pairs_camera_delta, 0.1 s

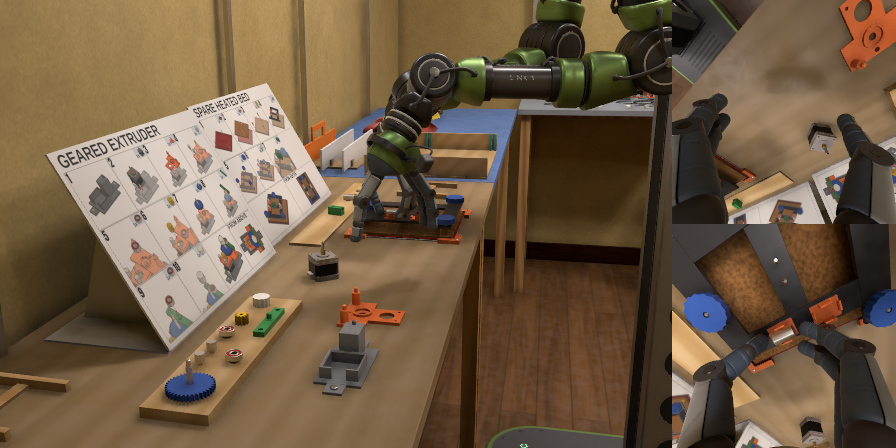R 108 -29 1499, 6 96 26, 79 11 -60, 33, tips 0 -26 146, 12 25 147, -12 23 146. L 92 2 1222, 2 96 28, -87 16 -47, 122, tips 0 70 146, 12 -69 147, -12 -69 147. Base. Camera 444, -2 -96 -28

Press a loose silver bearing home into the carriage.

R: position x=+0 y=-7 z=-2 grip=+1 thumb thumb_x=+0 thumb_y=+0 thumb_z=+0 index index_x=+0 index_y=+0 index_z=+0 middle middle_x=+0 middle_y=+1 middle_z=+0 | L: position x=+0 y=+0 z=+0 grip=-1 thumb thumb_x=+0 thumb_y=+0 thumb_z=+0 index index_x=+0 index_y=-1 index_z=+0 middle middle_x=+0 middle_y=-1 middle_z=+0 | base forward=+0 left=+0 turn_left=+0.0
